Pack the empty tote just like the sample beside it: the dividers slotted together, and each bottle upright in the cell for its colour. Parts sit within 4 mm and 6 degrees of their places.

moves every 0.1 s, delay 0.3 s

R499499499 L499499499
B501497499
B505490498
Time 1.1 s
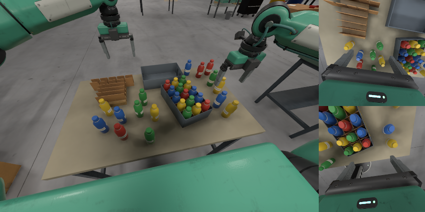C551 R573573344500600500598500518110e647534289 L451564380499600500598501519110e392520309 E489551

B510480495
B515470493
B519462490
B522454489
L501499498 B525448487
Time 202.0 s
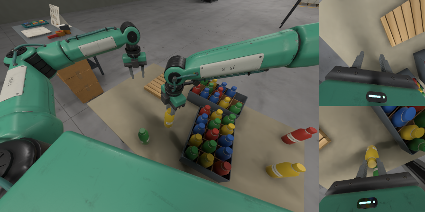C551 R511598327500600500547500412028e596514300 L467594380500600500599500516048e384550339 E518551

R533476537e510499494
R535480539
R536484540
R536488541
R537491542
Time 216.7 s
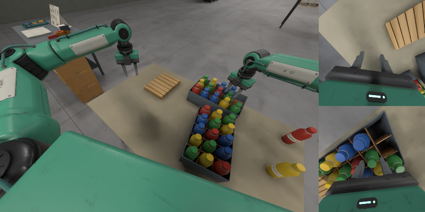C551 R604612366500600500547500412047e635541279 L457592383500600500599500516048e378550335 E518551

R511472489
R521472480
R531481472
R537492467e521497465
R539499465e520500465
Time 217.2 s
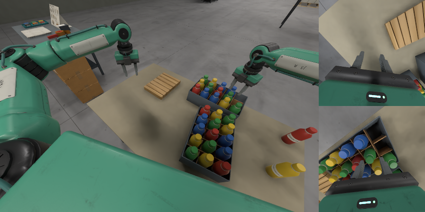C551 R608603363500600500547500412047e637537276 L457592383500600500599500516048e378550335 E518551

R540499465e519504464
R539499465e517505464
R538499465e515505463
R538499465e513506464
R538499465e511507465
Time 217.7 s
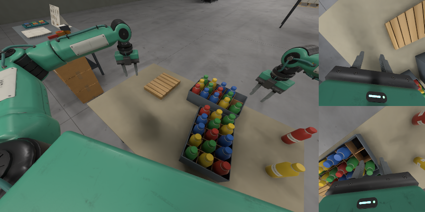C551 R627600346500600501547500412047e648536257 L457592383500600500599500516048e378550336 E518551

R538499465e509506467
R538499466e507505468
R539499466
R539500465
R538500465
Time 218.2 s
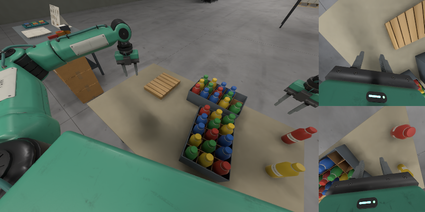C551 R648600328500600500547500412047e655539236 L457592383500600500599500516048e378550336 E518551

R536501467
R532503471
R525504477
R516505485
R509506491
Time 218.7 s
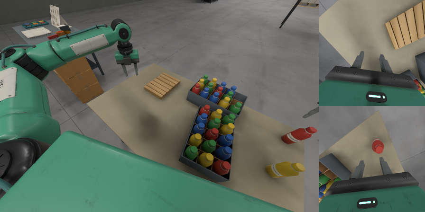C551 R669601310500600500547501412047e657544218 L457592383500600500599500516048e378550336 E518551

R503504495
hold
hold
hold
hold
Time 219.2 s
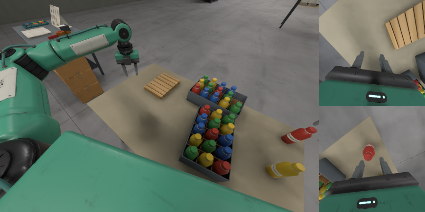C551 R676604304500600500547500412047e657547212 L457592383500600500599500516048e378550336 E518551

hold
hold
R499498501
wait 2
R499499499
hold
R499500500
R499505504
R498511508
R499517507
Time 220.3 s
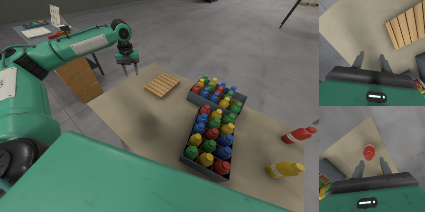C551 R675604304500600500547500412047e657547212 L457592383500600500599500516048e378550336 E518551

R499520503e500499508
R499516500500500500500
R499509499
R499504499
hold
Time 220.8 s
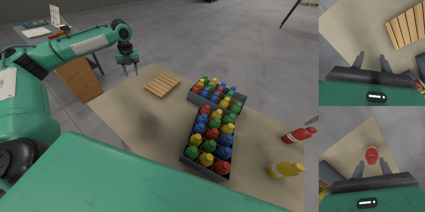C551 R675611307500600500547500412047e657547215 L457592383500600500599500516048e378550336 E518551

hold
R499499499500500500460
R499499499500500500460
R499499499500500500460
R499499500500500500471
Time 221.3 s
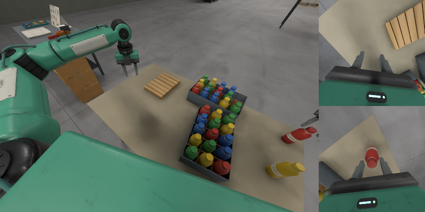C551 R675614307500600500547500412047e657547216 L457592383500600500599500516048e378550336 E518551

hold
hold
R499499499
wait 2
R499487499
R498473500
R496458505
R492449509
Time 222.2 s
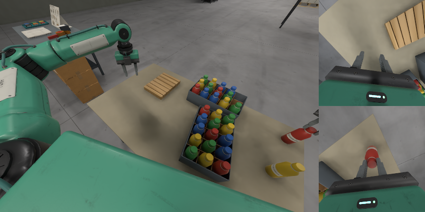C551 R675614307500600500547500412028e657547216 L457592383500600500599500516048e378550336 E518551

R486447517
R480452523e497482524
R475460529e495479531
R471465534e493479535
R468472537e491481539
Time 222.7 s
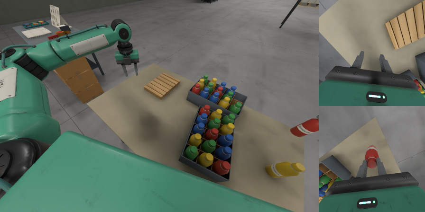C551 R672593311499600500547500412028e657543219 L457592383500600500599500516048e378550336 E518551

R467479539
R466484541
R465487542
R464491542
R464493542
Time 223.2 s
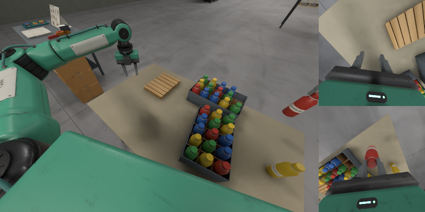C551 R657577330499600499547500412028e653532237 L457592383500600500599500516048e378550336 E518551

R465496541e478493543
R465498541e475493544
R469498536501500499500
R474500530
R483503520
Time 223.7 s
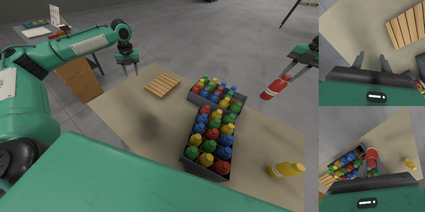C551 R638573353499600499547500412028e644527260 L457592383500600500599500516048e378550336 E518551

R490504511
R496503503
hold
hold
hold
